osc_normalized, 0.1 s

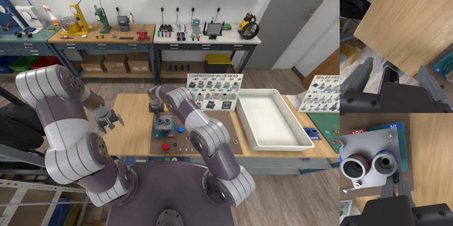R 501 87 131, -1 -1 -100, -4 100 -1, 12. L 364 332 216, 1 0 -100, 49 -87 0, 94. Base. Head 0 55. Camera 15 3 861, 57 0 -82, 0 -100 0

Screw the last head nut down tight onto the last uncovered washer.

[0.000, 0.003, -0.001, 0.000, 0.001, -0.152, 0.82, 0.000, 0.000, 0.000, 0.000, 0.000, 0.000, -1.00, 0.000, 0.000, 0.000, 0.000, 0.000]
